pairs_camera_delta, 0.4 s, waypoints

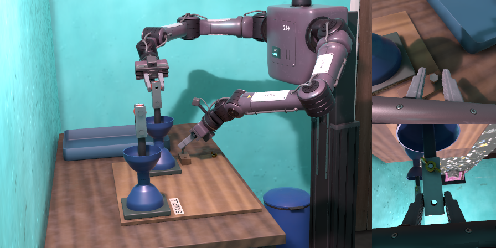R -100 -122 1952, 18 67 -72, 98 -9 17, 33. L -8 71 2101, -70 58 43, 35 -25 90, 27. Base. Camera 683, -3 -97 -26

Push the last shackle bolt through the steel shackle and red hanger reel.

R: position x=+0 y=+0 z=+0 grip=-12 | L: position x=+0 y=+0 z=+0 rotation rx=+0.0 ry=+0.0 rz=+0.1 grip=-27 | base forward=+0 left=+0 turn_left=+0.0
